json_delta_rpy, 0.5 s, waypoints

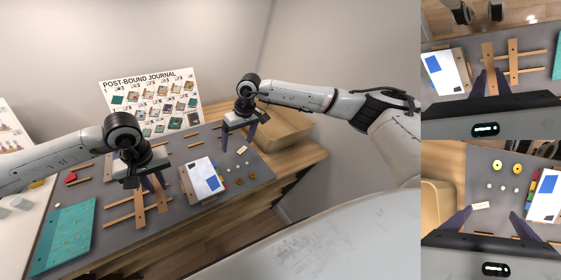R 479 -275 76, 0 0 -100, -7 100 0, 113. L 400 64 76, 0 0 -100, -6 100 0, 27. Base. Camera 145 -28 528, 64 -24 -73, -35 -94 0

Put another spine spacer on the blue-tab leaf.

{"right": {"position": {"x": 0.0, "y": -0.4, "z": -0.3}}, "left": {"position": {"x": 4.9, "y": -87.7, "z": -1.1}, "rotation": {"roll": 0.0, "pitch": -0.1, "yaw": 0.0}, "grip": 0.13}, "base": {"forward": -0.1, "left": 0.0, "turn_left": 0.0}}
